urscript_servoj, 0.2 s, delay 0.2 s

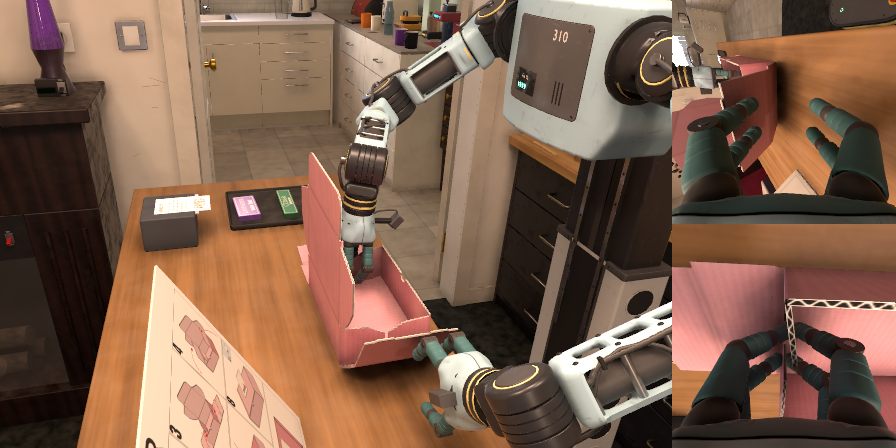R joints 50 22 -79 94 46 -84 -25, 430 -43 19, 14 1 -99, -7 100 0, 0, tips 17 2 127, 19 15 129, -19 7 126, -19 -7 126. L joints 18 67 -41 77 131 -73 -108, 399 307 67, 2 -82 -57, -2 57 -82, 52, tips 18 34 131, 19 -34 131, -19 -34 131, -19 34 131. Torso joints 814. Base. Camera 660 804 570, -21 -87 -45, -97 23 1
servoj([0.8746, 0.3821, -1.3785, 1.6323, 0.8037, -1.4702, -0.4319]) # right
rq_move(255) # right
set_thumb([0.017, 0.002, 0.127]) # right
set_index([0.019, 0.015, 0.129]) # right
set_middle([-0.019, 0.007, 0.126]) # right
set_ring([-0.019, -0.007, 0.126]) # right
servoj([0.3064, 1.1720, -0.7102, 1.3500, 2.2853, -1.2806, -1.8864]) # left
rq_move(136) # left
set_thumb([0.018, 0.034, 0.131]) # left
set_index([0.019, -0.034, 0.131]) # left
set_middle([-0.019, -0.034, 0.131]) # left
set_ring([-0.019, 0.034, 0.131]) # left
set_torso([0.814])
set_base([0.000, 0.000, 0.0000])

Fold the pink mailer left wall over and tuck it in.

servoj([0.8724, 0.3797, -1.3832, 1.6260, 0.7969, -1.4654, -0.4315]) # right
set_thumb([0.018, 0.011, 0.121]) # right
set_index([0.019, 0.000, 0.123]) # right
set_middle([-0.019, -0.004, 0.120]) # right
set_ring([-0.019, 0.005, 0.120]) # right
servoj([0.3015, 1.1657, -0.7227, 1.5573, 2.2224, -1.1337, -1.7235]) # left
rq_move(137) # left
set_thumb([0.019, 0.034, 0.131]) # left
set_index([0.019, -0.034, 0.132]) # left
set_ring([-0.019, 0.034, 0.132]) # left
set_base([0.000, 0.000, -0.0004])
